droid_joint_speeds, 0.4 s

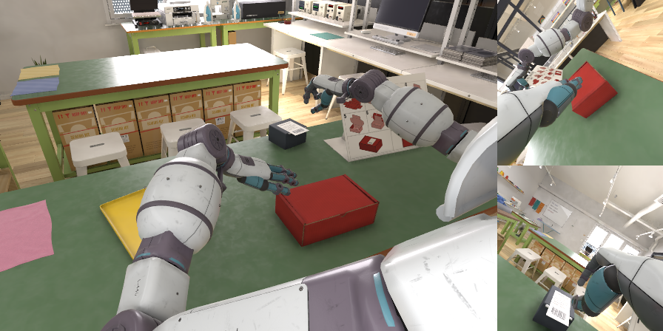R joints 64 29 -23 81 25 -40 15, 986 -290 212, 53 6 -84, 84 9 54, 12, tips 22 35 153, 23 80 154, 9 54 93. L joints 62 39 -40 99 84 -72 -63, 700 118 117, 21 -12 -97, 9 99 -10, 35, tips 73 -128 91, 38 -177 119, 6 -189 126. Torso joints 466. Base. Camera 54 486 685, 75 -41 -53, -48 -88 -1

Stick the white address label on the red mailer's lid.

[0.09, -0.03, -0.03, -0.20, 0.06, 0.17, -0.10, 0.90, 0.000, 0.000, 0.000, 0.000, 0.000, 0.000, 0.000, 0.000, 0.000, 0.03, -0.03, -0.02, -0.01, -0.04, 0.00, 0.00, 0.71, 0.000, 0.000, 0.000, 0.000, 0.000, 0.000, 0.000, 0.000, 0.000, 0.000, 0.000, 0.000, 0.000]
